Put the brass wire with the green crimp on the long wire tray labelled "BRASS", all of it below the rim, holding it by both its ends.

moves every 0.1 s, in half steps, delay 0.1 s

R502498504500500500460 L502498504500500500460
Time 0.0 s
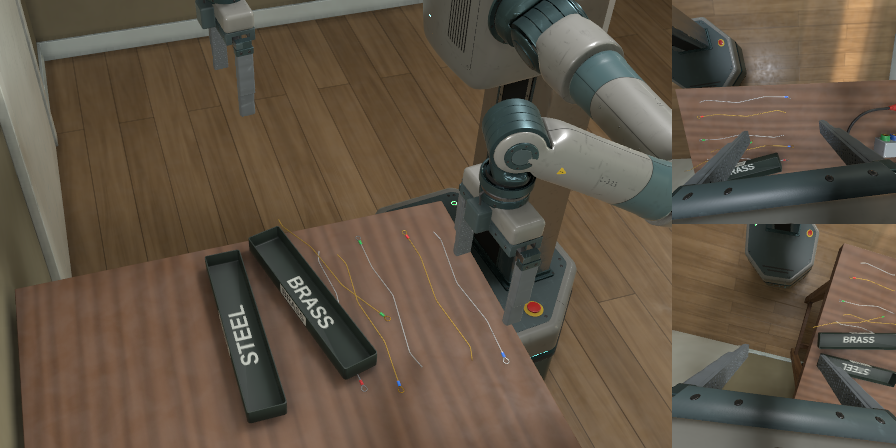C545 R459719545500600500539500408128e457666629 L554735452500600500539500408128e629704465

R504504500500506500460 L496500506500506500460
R510512493500518500460 L486504513500514500460
R519526483500530500460 L473512522500526500463
R527538476500540500464 L459518532500534500500
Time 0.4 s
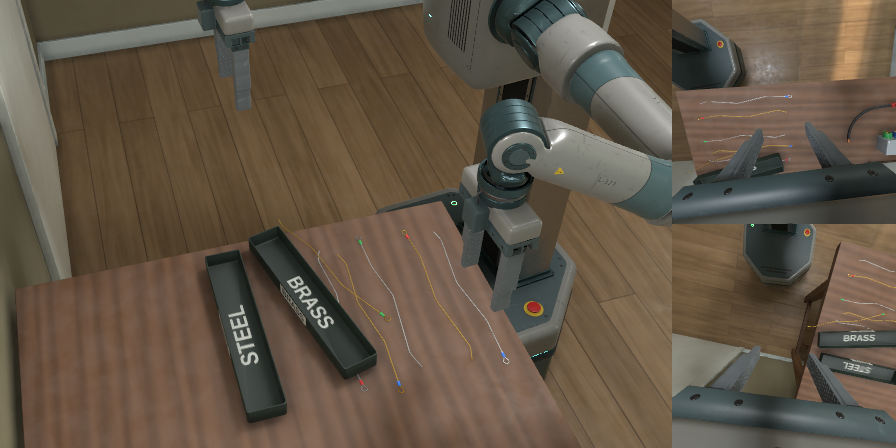C545 R460721544500600500532500405057e457666628 L552736453500600500533500406050e629703464

R531548471500546500500 L451524538500540500500
R534552468500550500500 L444526541500542500500
R536554467498552501500 L441526545500544500500
R534556468498552501500 L441526545501544502500
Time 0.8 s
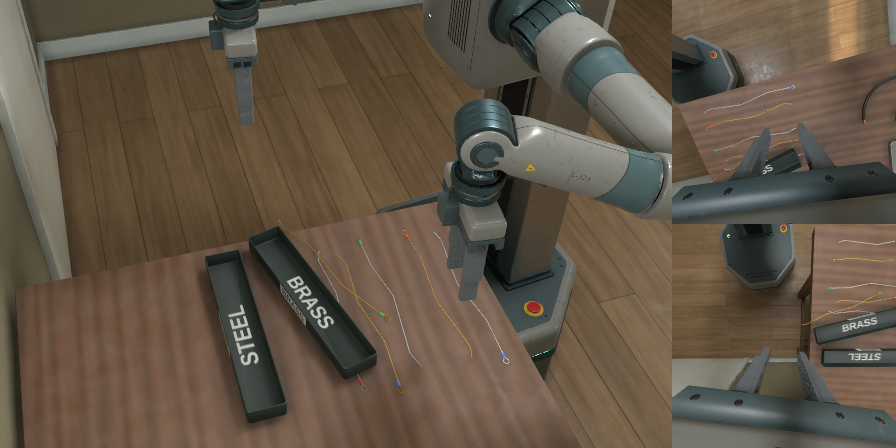C545 R465729539500600501507501400050e459669623 L544740459501600500512500401050e624697463

R534558468498552501500 L443526544501544502500
R532560469500552500500 L443528544501544502500
R532560469500552500500 L443530544501544502500
R531562471500550500500 L443532544501544502500
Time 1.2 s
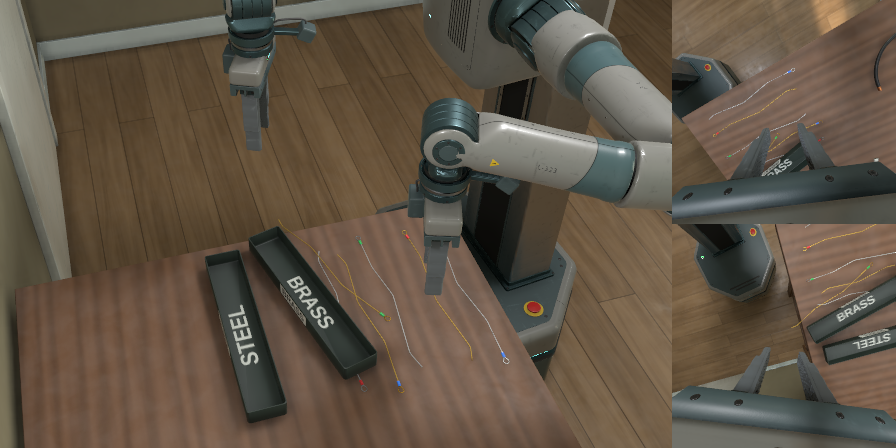C545 R470739534500600501479501402050e461673618 L534745465501600500488500401050e618690462

R530562472497550499500 L444534543501542502500
R528564475498550501500 L446538542499542503500e446472495
R525564476498552501500 L449542539499544503500e446480495
R524566479498552501500 L452548536501544502500
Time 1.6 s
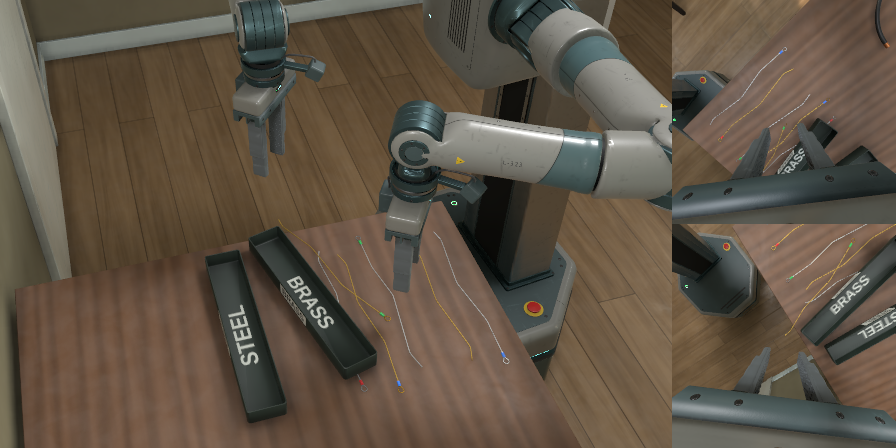C545 R474749529500600500453500412050e462677613 L526751471501600500465500406050e610685461

R520568481498552501500 L458552533501544502500
R519570483498552501500 L461558530501544502500
R516566487500550500500 L467558525500542500500
R513560490500546500500 L476556519500538500500e462488499
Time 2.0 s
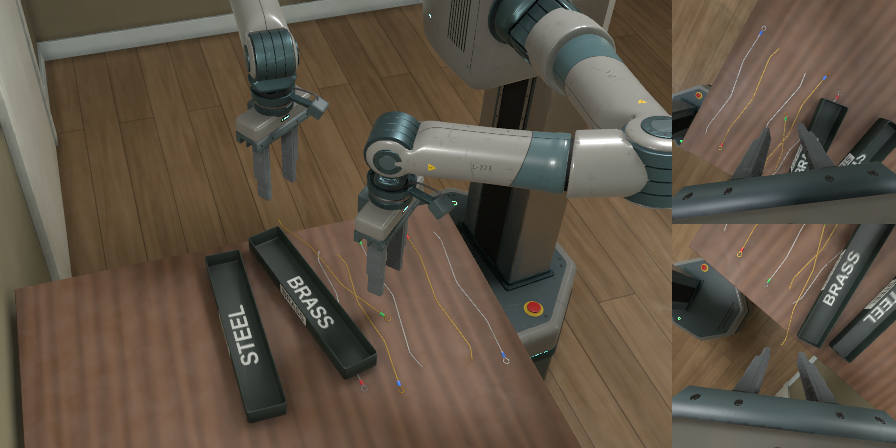C545 R477760526500600500430500428050e464682610 L519760476501600500444500417050e602683461

R508550494500540500500 L485548515501534502500e468490501
R506540498498534501500 L491538510501528502500
R504526500498524501500 L496524506499522503500
hold
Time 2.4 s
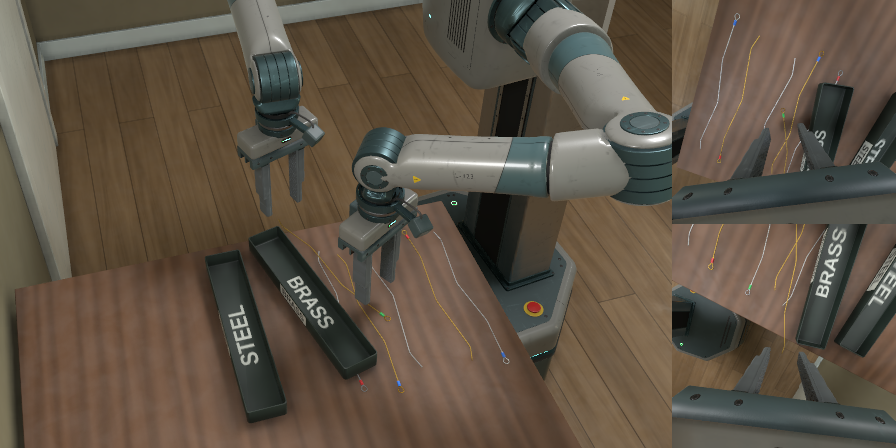C545 R478767525500600500417500444050e464686608 L517767477500600500431500428050e598681461

hold
L502500504
hold
hold
hold
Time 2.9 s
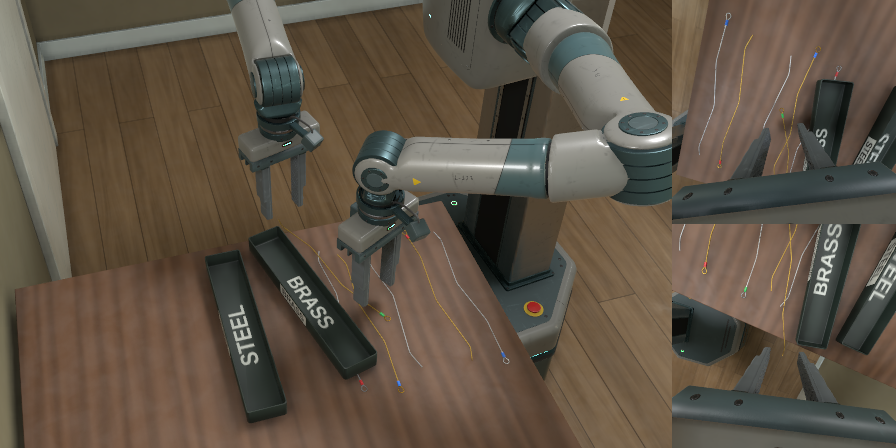C545 R478768525500600500416500446050e464686608 L517768478500600500429500430050e598682461

hold
hold
R502496506 L502496504
hold
hold
L502496504
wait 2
L499504492500510500462
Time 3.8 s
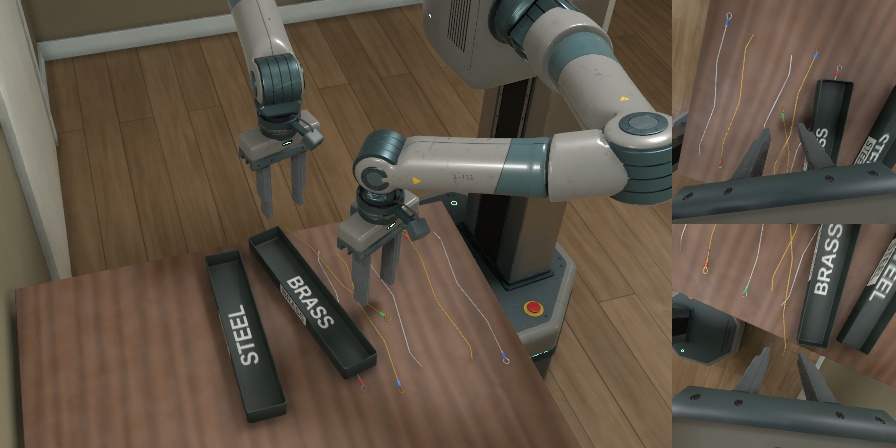C545 R478768525500600500416500446050e464686608 L517768478500600500429500429050e598682461

L498512481500522500500e492494501
L497522473500530500500e484492503
Re505498496 L496526469500534500500e486492502
L496530469500536500500e485500500
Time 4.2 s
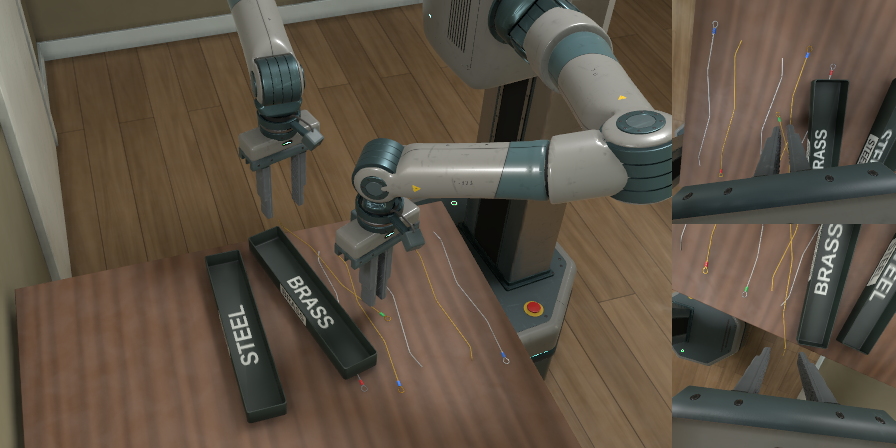C545 R478768525500600500416500446050e464686608 L516771474500600500420500439012e597681461

L496532469500536500500
L497532477500526500500
L497532488e480500500
L499528498e483494501
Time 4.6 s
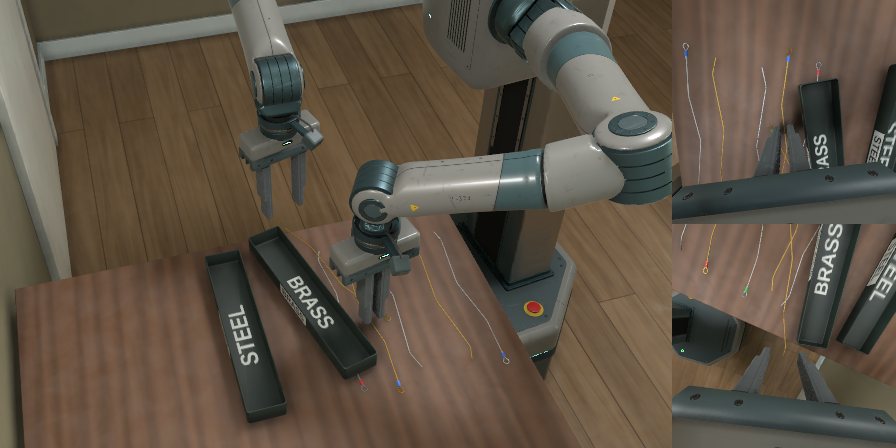C545 R478768525500600500416500446050e464685608 L516776470500600501412501453012e596681461

L501522502e484486503
Le486492502
hold
hold
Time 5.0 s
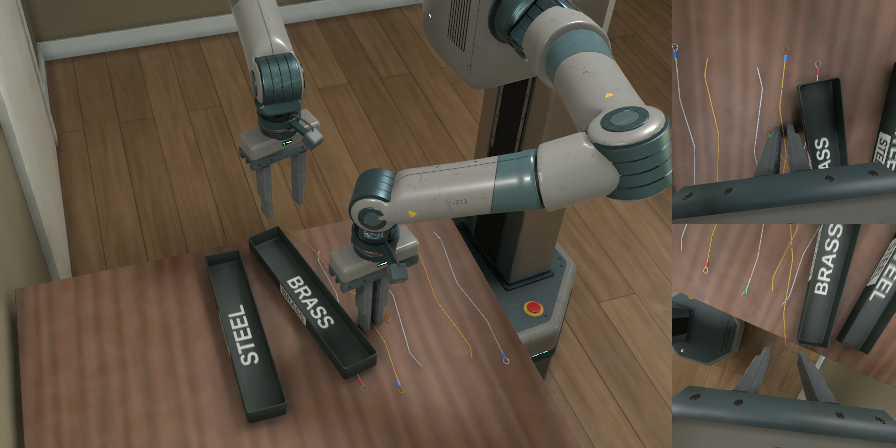C545 R478768525500600500416500446050e464685608 L515778470500600500412500453012e594680461

hold
hold
hold
hold
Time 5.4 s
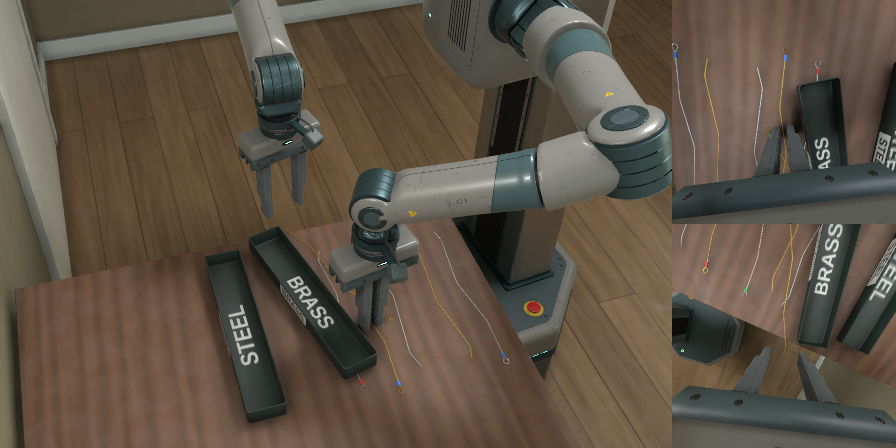C545 R478768525500600500416500446050e465685608 L515778470500600500412500453012e594679461

L503504501
L503502501500500500497
hold
L503500503500500500497
hold
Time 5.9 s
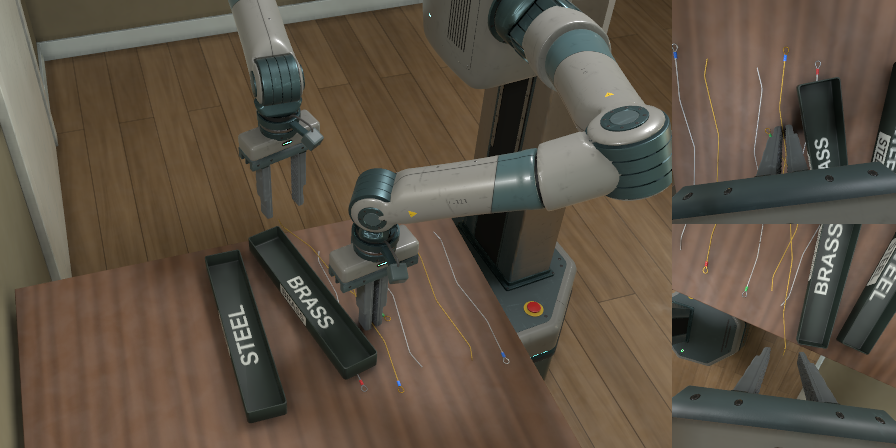C545 R478768525500600500416500446050e464685608 L515778470500600500412500453001e594680461

hold
L502490504
L502480504500496500500
L496478502500486500500
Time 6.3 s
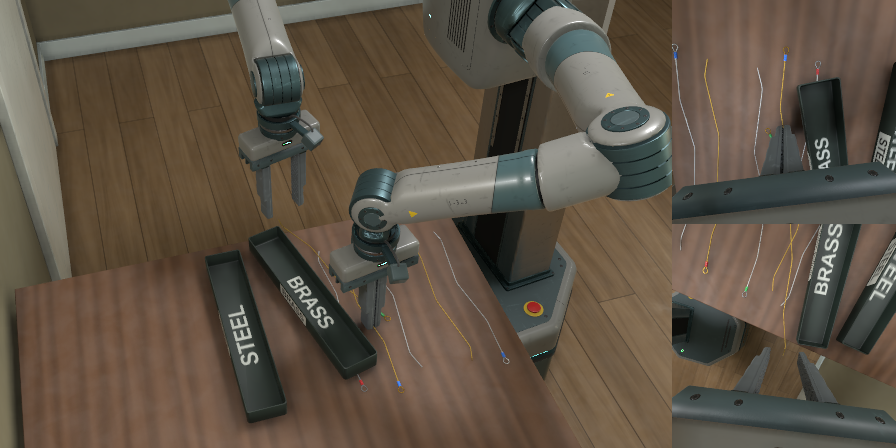C545 R478768525500600500416500446050e464685608 L515778470500600500412500453001e595679461

L493480499500476500500
L490490496500468500500
L489498494499464498500
L492506497500472500500
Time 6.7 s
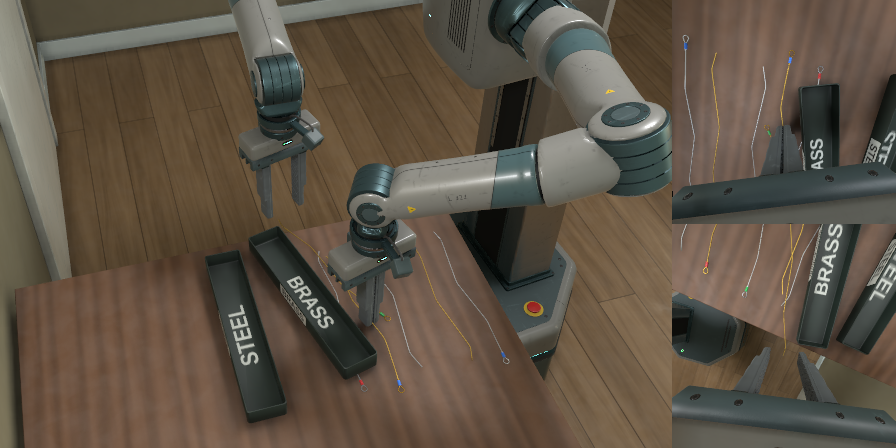C545 R478768525500600500416500446050e464685608 L514776469500600500420500441001e593678461

L496512500500482500509
hold
hold
L501500502
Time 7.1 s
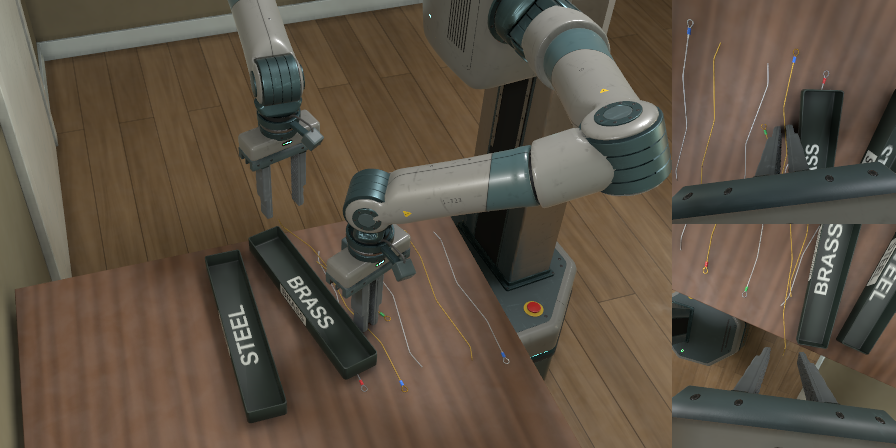C545 R478768525500600500416500446050e464685608 L513778469500600500424501434010e592678461

L501496502
L501484502
L502470506
L508458518500496500500
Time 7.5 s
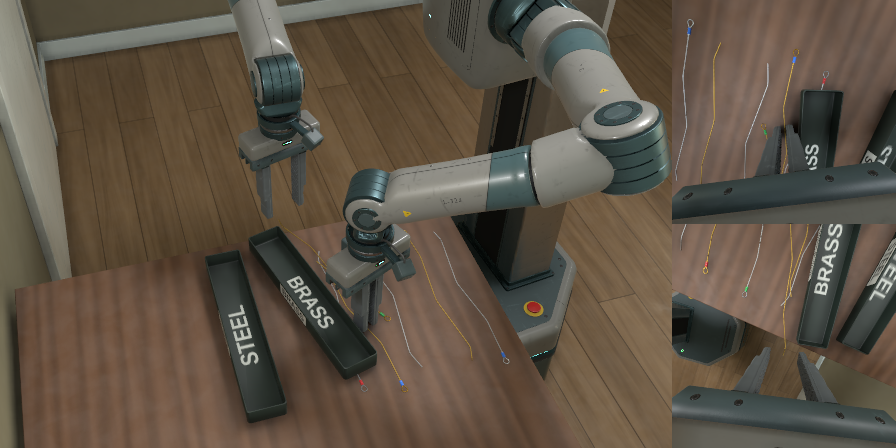C545 R478768525500600500416500446050e464685608 L513776469500600500424500434010e592677461

L513452536500492500520
L518460549500488500500
L520472552500488500500
L517484541
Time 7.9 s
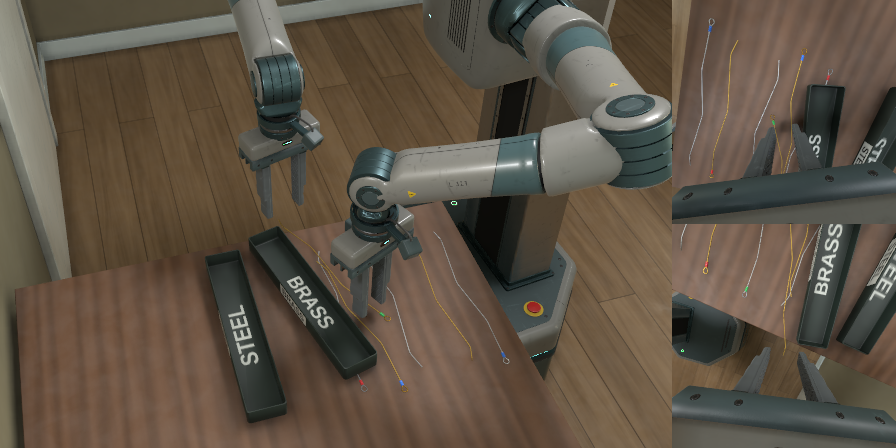C545 R478768525500600500416500446050e464685608 L515770475500600500428500431030e595675462

hold
R501498502 L505496513
hold
hold
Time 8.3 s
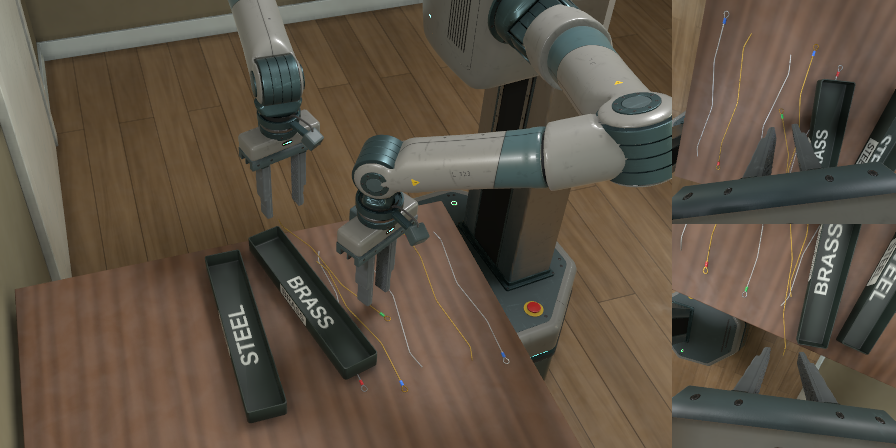C545 R478768525500600500416500446050e464685608 L517769477500600500429500429030e596675462

hold
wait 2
R499510503500504500465 L501506502498500501485
R497522503499508498500 L501516502e490510498
R495536504499510498500 L501526502e488514497
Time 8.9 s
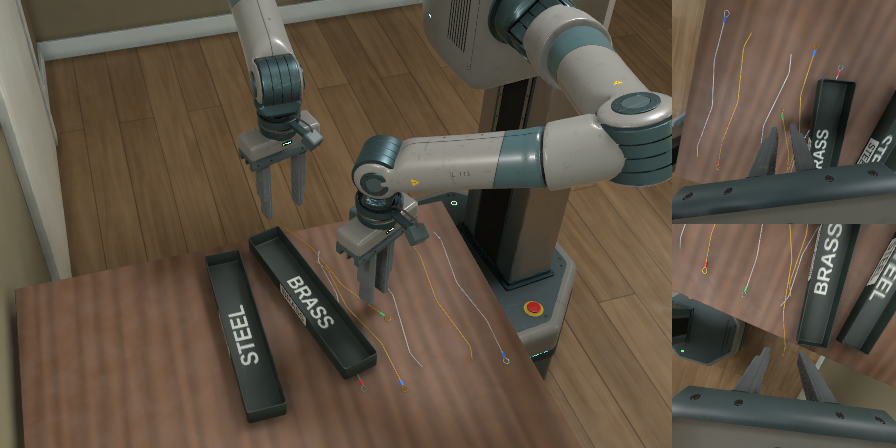C545 R478769525500600500415500447021e464686608 L517770477500600500429500430015e596675462

R495542504499512498500 L501532502498498501500e488514497
R498542505 L501534502e486512497
R500538504 L502534504e486510497
R500530504 L502528504e486510497
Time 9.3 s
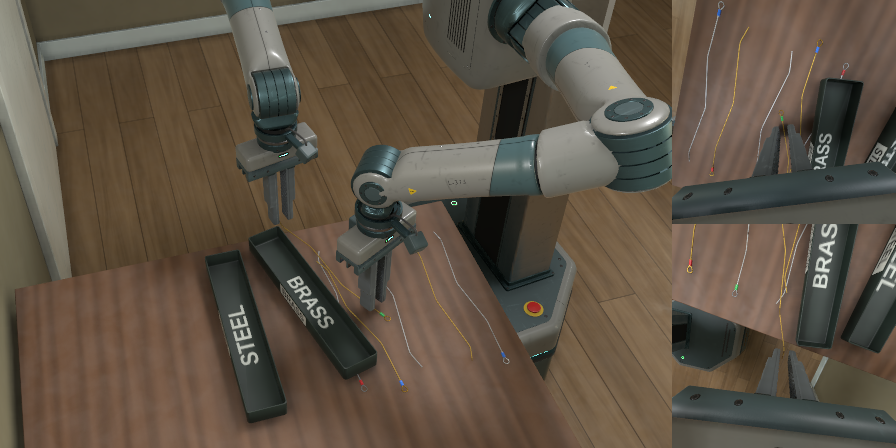C545 R477776525501600500413501451015e464690608 L516776477500600499430500429015e594677462

R501522502 L501522502500500500500
L501512502
L501506502
hold
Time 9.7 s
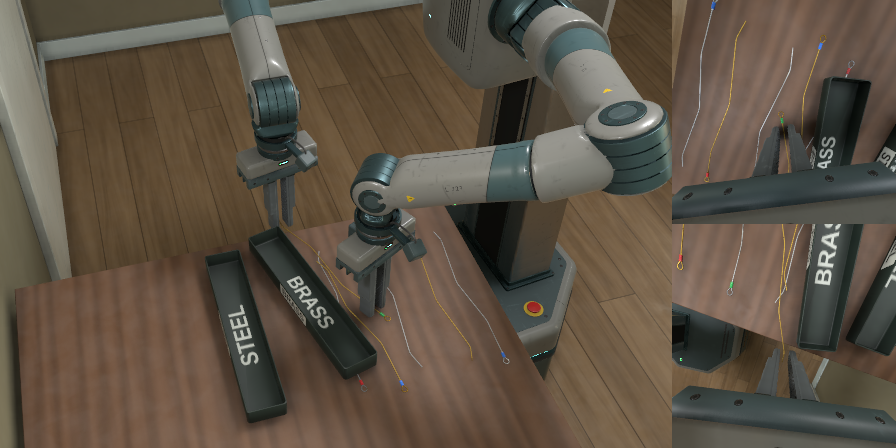C545 R477779525501600500413501452015e464691608 L516778477500600500430500429015e593678461

hold
R501502502
R501504502 L501502502
hold
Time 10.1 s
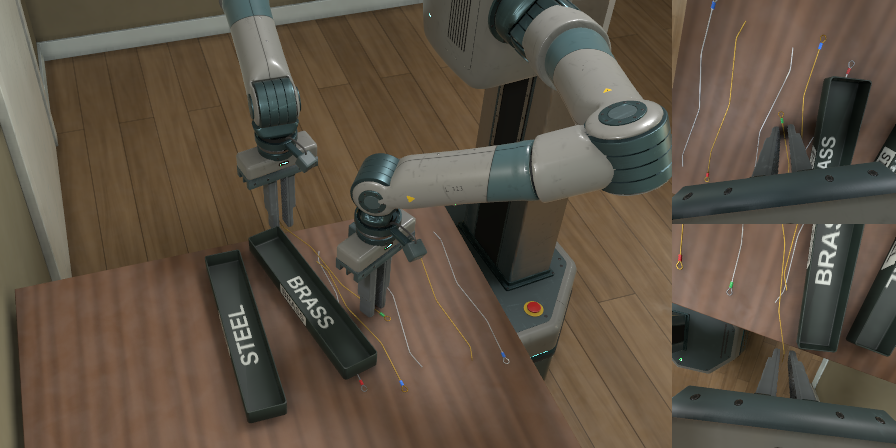C545 R477779525501600500413500451015e464692608 L516778477500600500430500429015e593678461

hold
hold
R502498504500500500497 L501502502500500500497
R502498504500500500496
R502498504500500500497 L502502504500500500497
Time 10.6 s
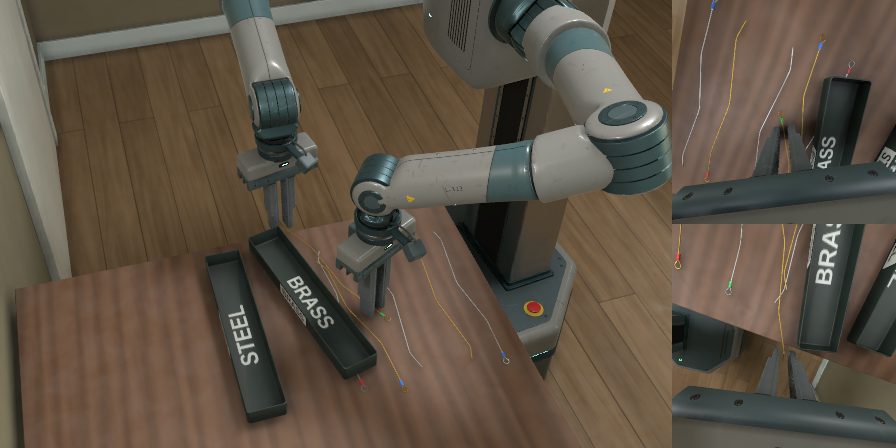C545 R477779525501600500413500451011e464692608 L516778477500600500430500429012e593678461

hold
R501498502500500500497 L501502502500500500497
hold
L503502501500500500497
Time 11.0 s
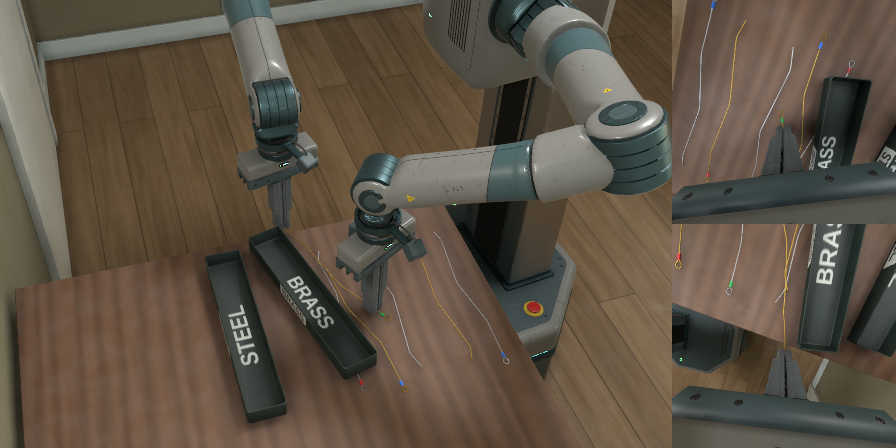C545 R477779526501600500413501451001e464692608 L516778478500600500429500429002e593678461

hold
R501486502 L501488502
R501462502501500502500 L501464502
R501438502 L501440502
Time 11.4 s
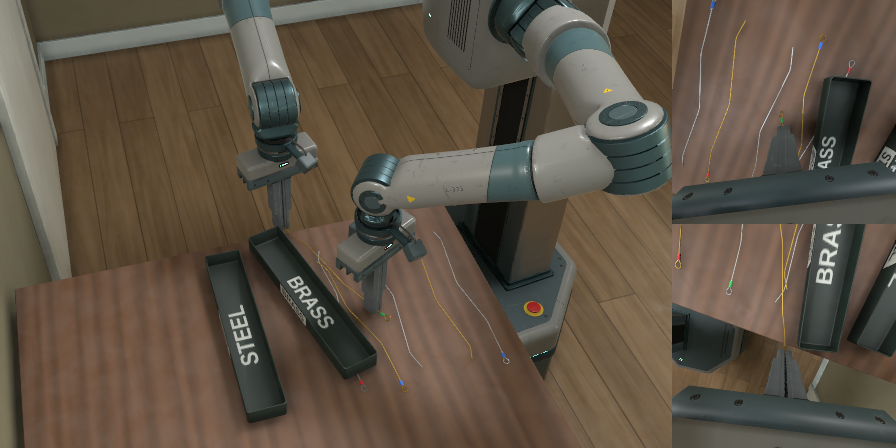C545 R477779525501600500413501452001e464691608 L516778477500600500429500429000e594678461

R502422504 L502422504
R502432504 L502432504
R502454504 L502454504
hold
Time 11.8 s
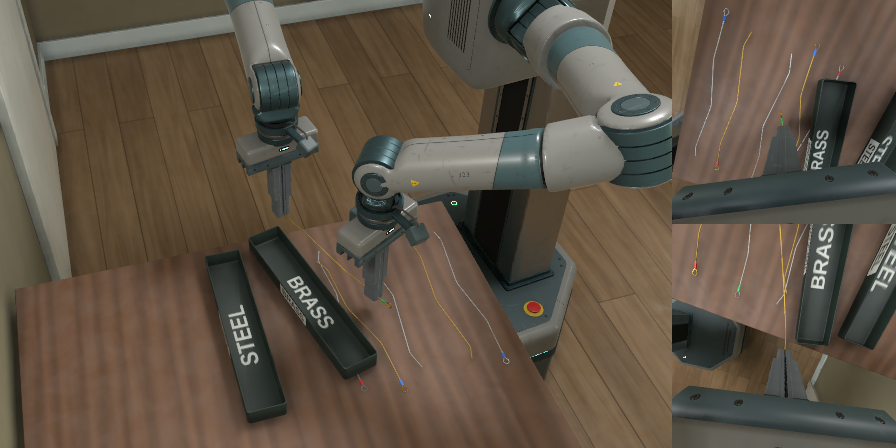C545 R477768526500600500413500451001e464685608 L517768478500600500429500429000e597674462

hold
hold
hold
hold
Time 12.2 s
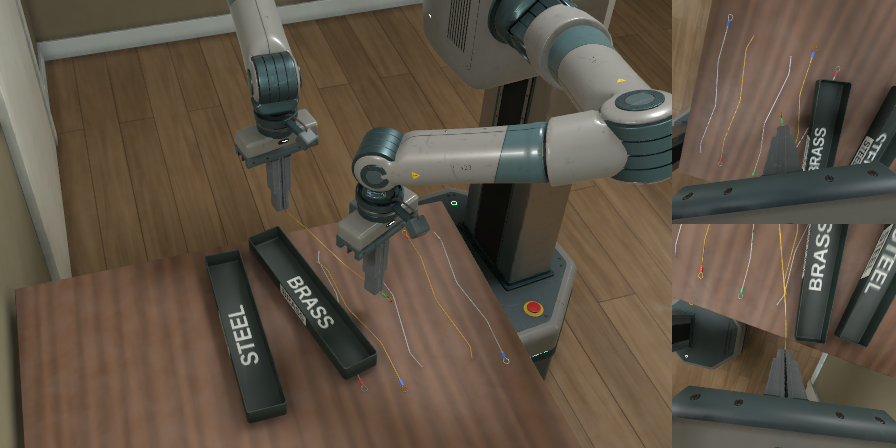C545 R477767525500600500413500452001e464684608 L516766478500600500429500429000e597674462

hold
hold
R496494491498502501500 L491492484500504500500
R494490476496506500500 L481488465500508500500
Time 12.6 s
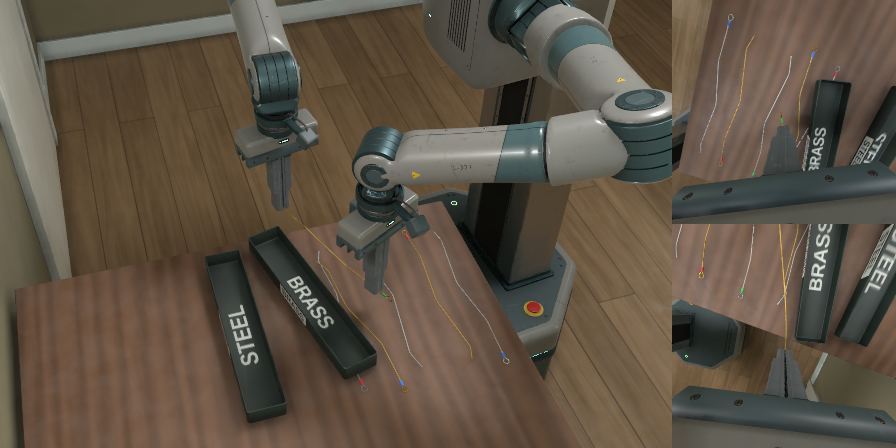C545 R477767525500600500413500452001e464684608 L516766478500600500429500429000e597674462

R488488455494510501500 L466486436500514500500
R484490437493514499500 L456490417500516500500e459500500
R482494432493516499500 L452496412500516500500e452502501
R483498435494516501500 L454500417500516500500e448504500
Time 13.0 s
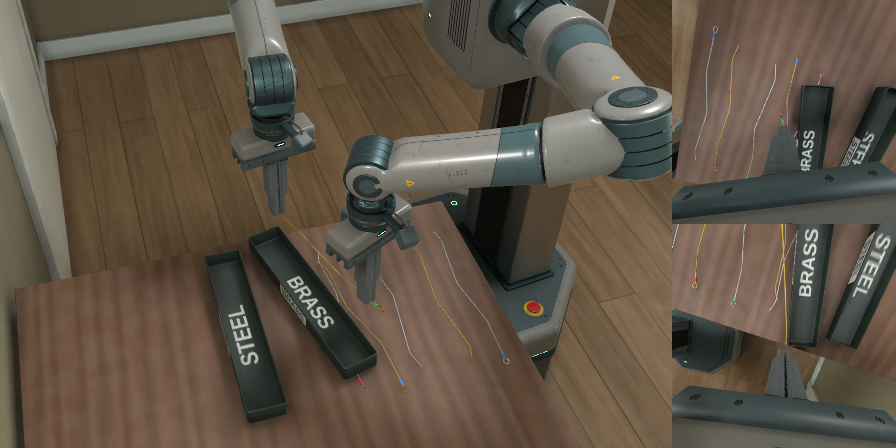C545 R475765518500600498410499456001e469686603 L511765468500600500425500434000e592673462

R487504449494514501500 L463504433498514501500
R491504463494510502500 L473506451498510501500
R495504478 L483504470
R496500491496504502500
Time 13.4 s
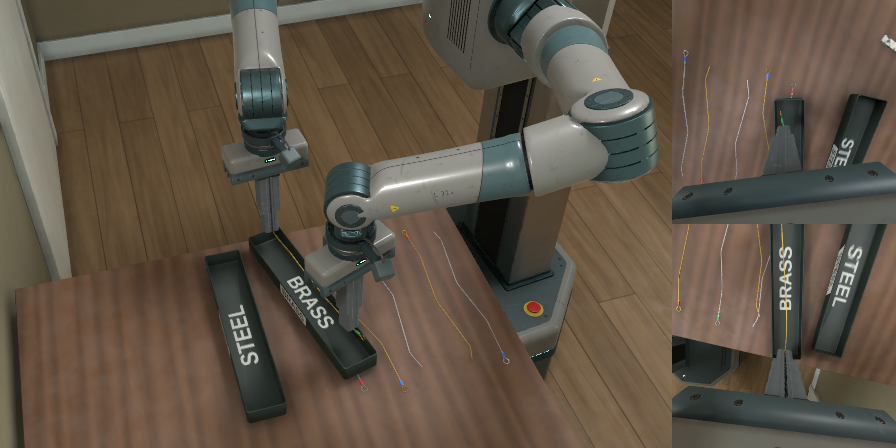C545 R473766510500600495407499463001e473689598 L505766457501600501420501440000e586674463

R499500498 L498498494
hold
hold
hold
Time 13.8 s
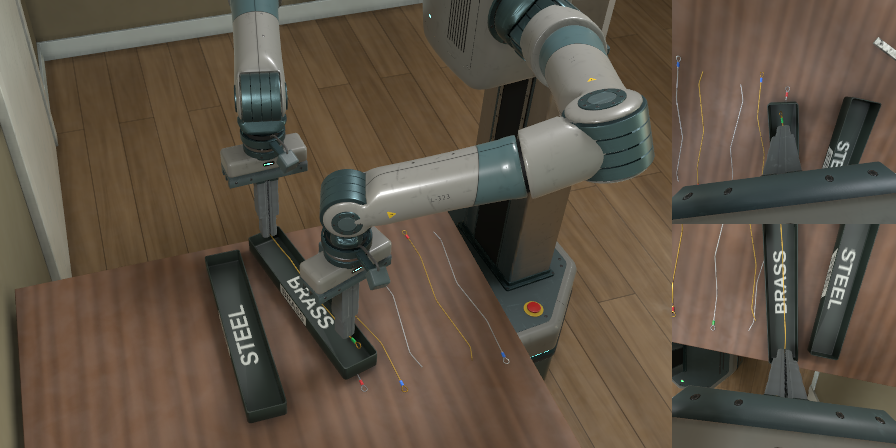C545 R473766509500600494407498464001e473689598 L505766456500600500420500440000e586674463

hold
hold
hold
hold
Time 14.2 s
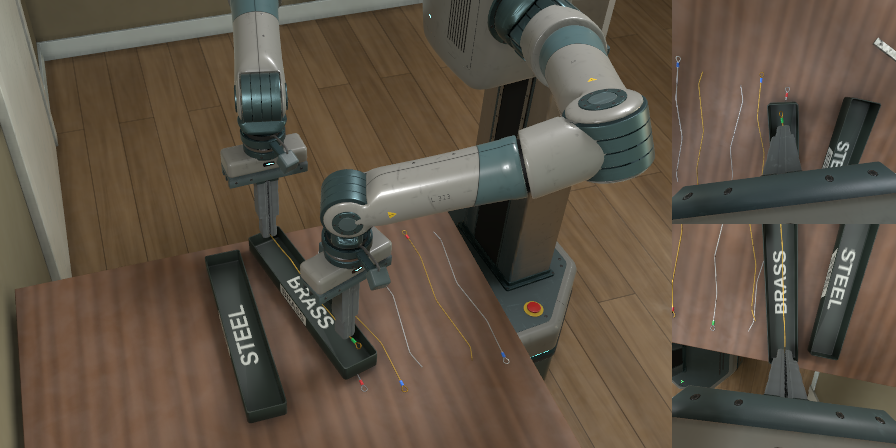C545 R473767509500600494407498464001e473689598 L505766456500600500420500440000e586674463

R503510501 L503510501
R502526499499500503500 L502524499
R501540497 L502540499
R502548499 L502546499498502501500
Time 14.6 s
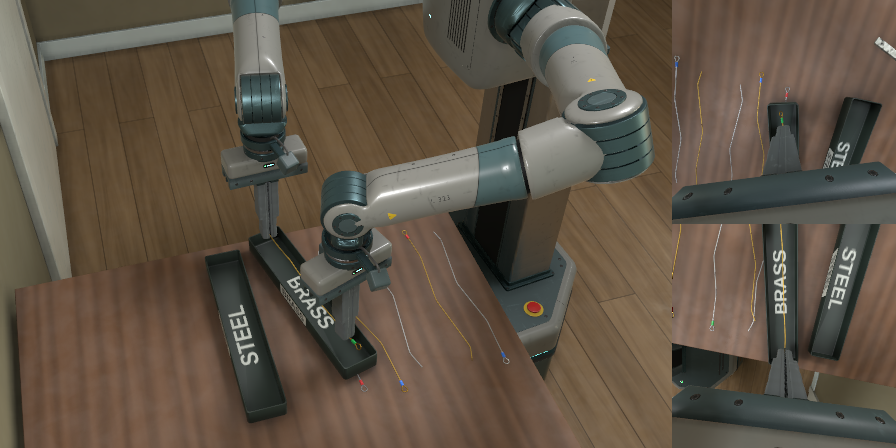C545 R473769508499600494407497464001e473691597 L505768455500600500420500440000e585675462

R500542500 L500542500
R502534504 L503532501
R502520504 L502518504e487502501
hold
